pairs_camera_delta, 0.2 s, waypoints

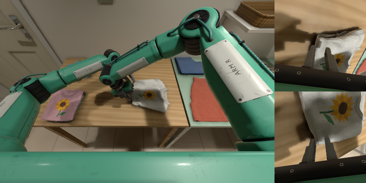R -32 40 652, 47 54 70, 88 -27 -38, 22. L -36 -69 735, 46 53 71, 89 -28 -37, 22. Base. Head 0 53. Camera 602, 0 -60 -80

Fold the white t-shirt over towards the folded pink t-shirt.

R: position x=-6 y=-11 z=-15 | L: position x=-6 y=-11 z=-15 rotation rx=-0.1 ry=+0.1 rz=+0.0 | base forward=+0 left=+0 turn_left=+0.0 | head pan=-0.1 tilt=+0.0
